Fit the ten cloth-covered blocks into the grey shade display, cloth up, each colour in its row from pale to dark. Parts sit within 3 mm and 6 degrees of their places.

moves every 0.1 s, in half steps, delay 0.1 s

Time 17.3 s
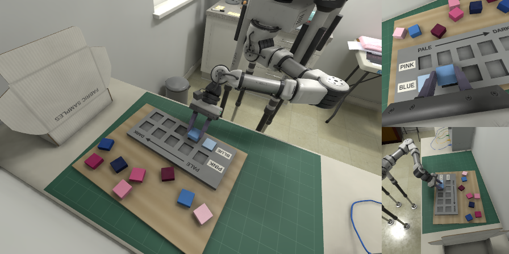C551 R513632350466577446415500553043e620587364

hold
R500502500
hold
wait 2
R500504500
R500510500
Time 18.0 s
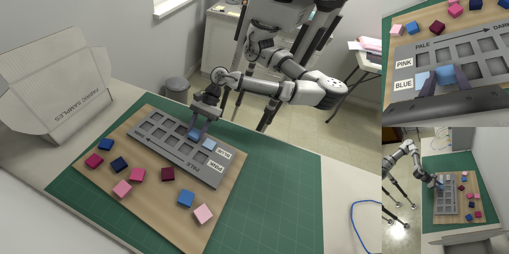C551 R513634351466577446415500553043e620588364

R500514500
R500514500
R500514500
R500514500
R500512500
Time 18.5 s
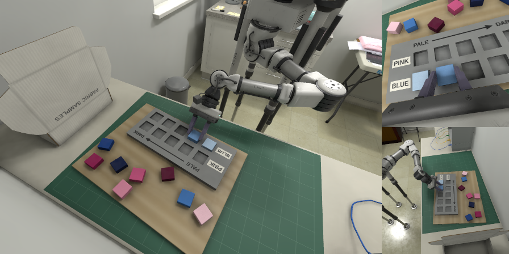C551 R513637350466577446415500553043e620589364

R500508500500500500513
hold
hold
hold
hold
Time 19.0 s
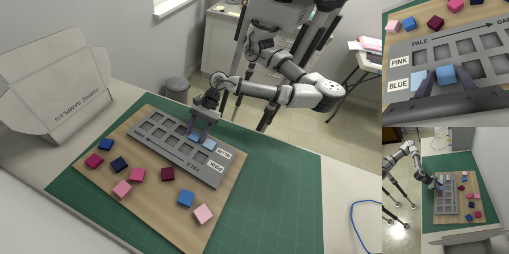C551 R513639350466577446415500553056e620590364

hold
R501484498
R500468489500498500500
R497460462500496500500
R491462433501492498500
R486472403501490498500
R486482390500488500500
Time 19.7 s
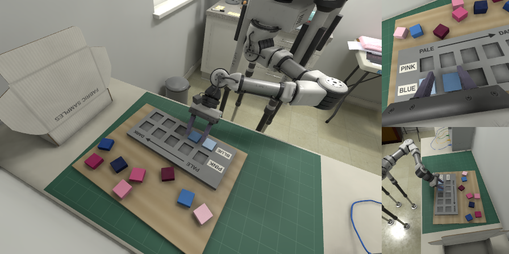C551 R512632344468578446414500551056e620587364

R484492383500488500500
R485496381500488500500
R485500381500488500500
R486502383500488500500
R486506390500490500500
